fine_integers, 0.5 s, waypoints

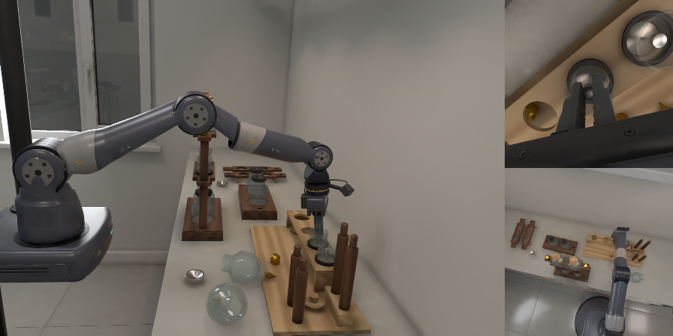R 747 47 933, 12 -4 -99, -37 -93 -1, 11. Base. Camera 430 -908 1399, 12 95 -28, 99 -11 5
74673,4686,93295,30608,-5875,2018,1134,0,0,0

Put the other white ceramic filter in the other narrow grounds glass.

74634,4656,93543,30596,-5874,1982,2633,-1,-13,0
